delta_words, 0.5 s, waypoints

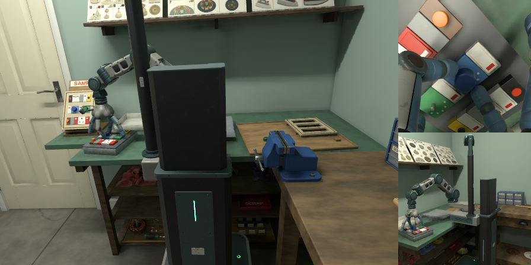R -518 467 1234, -3 100 0, 23 1 97, 30, tips 0 -24 156, 98 0 155, 0 25 156, -97 0 156. Base. Camera 539, -2 37 93, 100 6 0

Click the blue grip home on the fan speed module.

R right 4 up 20 away 14 open 4t500498501i524500484m500502501r475500483 B500500500
